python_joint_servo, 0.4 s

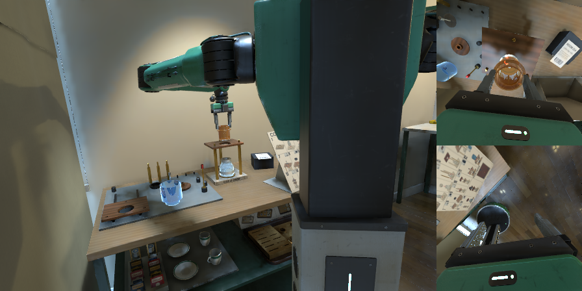R joints 123 69 -107 116 -74 98 -134, 480 -368 472, 0 0 -100, 0 -100 0, 110. L joints 90 56 -96 99 89 -84 74, 596 334 295, 0 0 -100, 51 -86 0, 61. Torso joints 744. Base. Camera -578 164 461, 96 17 -22, 16 -98 -7
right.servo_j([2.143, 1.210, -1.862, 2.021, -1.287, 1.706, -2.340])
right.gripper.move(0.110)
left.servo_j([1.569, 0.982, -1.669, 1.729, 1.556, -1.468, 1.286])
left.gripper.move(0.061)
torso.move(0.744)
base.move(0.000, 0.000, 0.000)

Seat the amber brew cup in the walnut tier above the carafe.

left.servo_j([1.546, 0.981, -1.674, 1.729, 1.540, -1.447, 1.289])
left.gripper.move(0.051)
